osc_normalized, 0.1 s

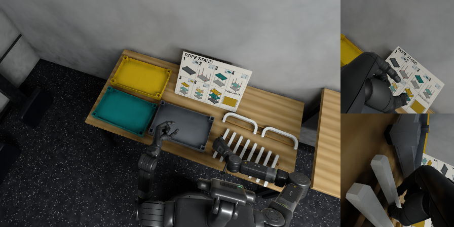R 508 -111 25, 64 -31 -71, 43 90 0, 6, tips 15 30 124, 16 59 126, 6 44 75, -10 40 66, -21 39 60. L 473 172 319, 53 -82 -22, -85 -51 -13, 13, tips 15 -27 124, 15 -66 126, 6 -44 75, -10 -40 66, -22 -39 60. Base. Camera 43 155 1437, 41 4 -91, 8 -100 0

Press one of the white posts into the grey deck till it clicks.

[0.000, 0.000, 0.044, 0.000, 0.000, 0.000, 1.00, 0.000, 0.029, -0.005, 0.001, -0.028, -0.007, 0.000, 0.000, -0.012, 0.000, 0.000, -0.017, 0.000, 0.000, -0.012, 0.000, 0.000, 0.000, 0.000, 0.000, 0.000, 0.73, 0.000, 0.000, 0.000, 0.000, 0.000, 0.000, 0.000, 0.000, 0.000, 0.000, 0.000, 0.000, 0.000, 0.000, 0.000, 0.000, 0.000, 0.000]
